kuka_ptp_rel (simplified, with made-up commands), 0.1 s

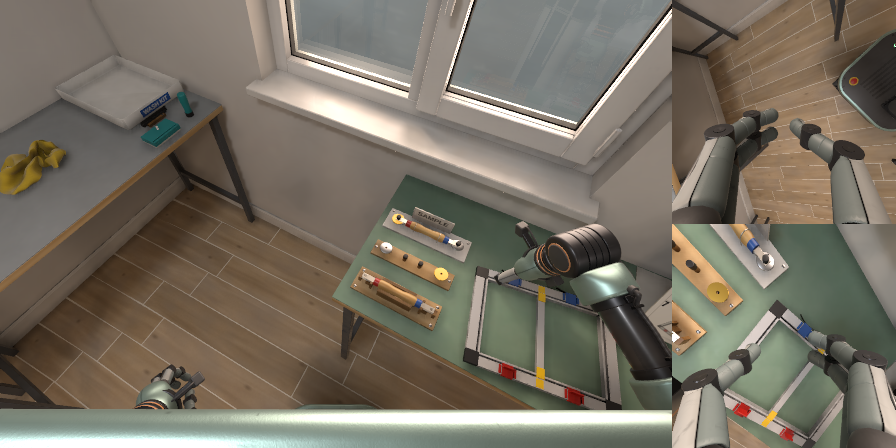R joints -11 39 115 28 -82 82, 434 -400 152, 31 -11 -94, 36 -91 22, 52, tips 0 -35 146, 12 34 147, -12 35 146. L joints -60 17 137 -6 -55 58, 203 297 102, 40 12 -91, -70 -61 -38, 12, tips 0 15 146, 12 -14 146, -12 -14 146. Torso joints 871. Base. Head 0 56. Camera 121 -1 801, 56 0 -83, 0 -100 0

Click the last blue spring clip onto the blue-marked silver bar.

R: PTP_REL {A1 2.34, A2 -2.93, A3 -3.47, A4 -1.06, A5 -1.90, A6 3.17}
R: GRIP(53.5)
L: PTP_REL {A1 0.01, A2 0.05, A3 -0.02, A4 0.02, A5 0.01, A6 0.04}
